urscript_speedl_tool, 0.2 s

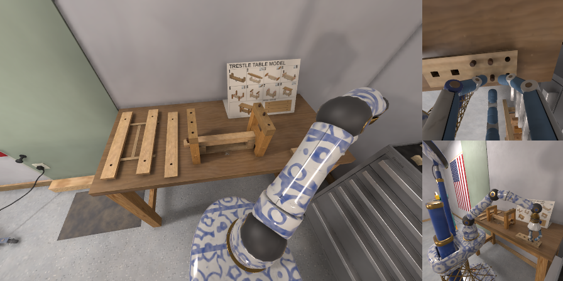R 556 588 425, 0 100 -1, 88 0 -47, 23, tips 0 -20 146, 17 10 146, -17 10 146. Base. Camera 642, 0 77 63, 100 0 0

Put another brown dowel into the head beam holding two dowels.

speedl(in_tool([0.001, 0.001, 0.034, 0.01, 0.02, 0.02]), a=5)
rq_move(213)
set_thumb([0.000, 0.000, 0.000])
set_index([0.000, 0.000, 0.000])
set_middle([0.000, 0.000, 0.000])
set_base([0.000, 0.000, 0.00])
